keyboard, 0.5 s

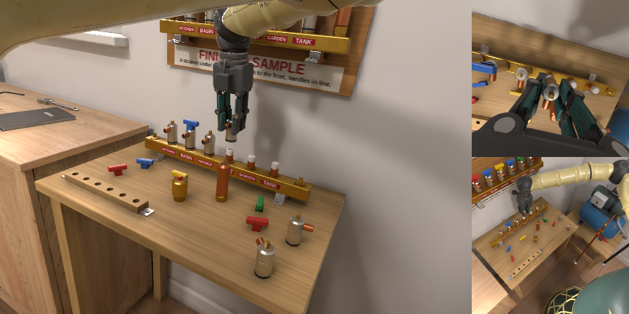R 10 210 683, 6 99 10, 86 0 -50, 27. Camera 1131, 4 40 91, 100 -9 0

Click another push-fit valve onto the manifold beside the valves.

> f10 w4 q1 x8
